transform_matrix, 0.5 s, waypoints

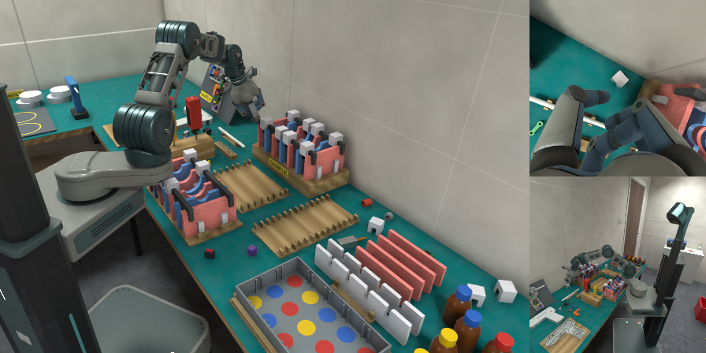R 702 -159 114, 31 -23 -92, -73 -68 -8, 43, tips 0 -31 158, -14 0 132, 0 31 158, 23 0 97. Base. Camera -512 -785 699, 77 37 -53, 44 -90 1
matrix: 0.611 -0.727 0.315 0.702 -0.696 -0.682 -0.226 -0.159 0.379 -0.081 -0.922 0.114; gripper: 0.043; thumb: 0.000 -0.031 0.158; index: -0.014 0.000 0.132; middle: 0.000 0.031 0.158; ring: 0.023 0.000 0.097
base: 0.000 0.000 0.000

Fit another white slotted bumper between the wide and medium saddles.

matrix: 0.570 -0.745 0.346 0.756 -0.713 -0.658 -0.243 -0.185 0.409 -0.108 -0.906 0.064; gripper: 0.042; index: -0.016 0.000 0.130; ring: 0.023 0.000 0.098
